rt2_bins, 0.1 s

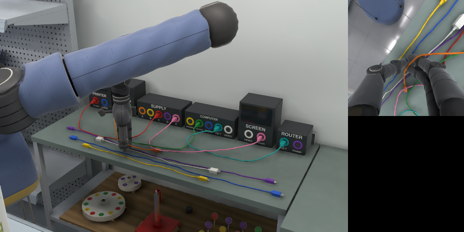R 556 -107 43, 1 1 -100, 71 71 1, 0, tips 0 -10 176, 15 13 179, -15 10 178. Base. Camera -396 -1181 824, 68 60 -42, 65 -76 -2

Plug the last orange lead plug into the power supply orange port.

0 127 128 128 128 128 129 255 128 128 128 128 128 128 128 128 128 128 128 128
